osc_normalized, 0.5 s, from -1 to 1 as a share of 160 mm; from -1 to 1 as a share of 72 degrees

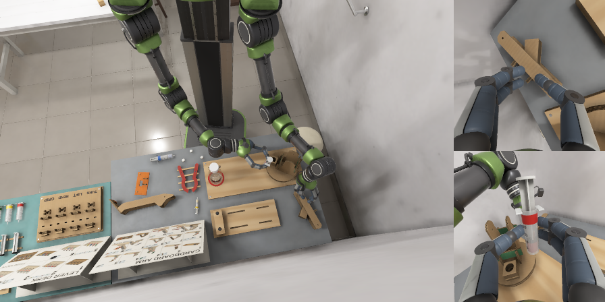R 475 302 1002, 49 86 -11, 86 -50 -8, 17, tips 0 -15 144, 12 19 146, -12 19 146. L 604 505 891, 47 23 -85, -37 -83 -42, 16, tips 0 17 145, 12 -15 146, -12 -16 146. Base. Camera 864 163 2096, -37 -3 -93, -6 100 -1

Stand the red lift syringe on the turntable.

[-0.317, 0.224, -0.332, 0.034, -0.077, 0.049, 0.97, 0.000, 0.000, 0.000, 0.000, 0.000, 0.000, 0.000, 0.000, 0.000, -0.066, 0.050, -0.021, -0.174, 0.116, 0.380, 0.74, 0.000, 0.000, 0.000, 0.000, 0.000, 0.000, 0.000, 0.000, 0.000, 0.000, 0.000, 0.000]
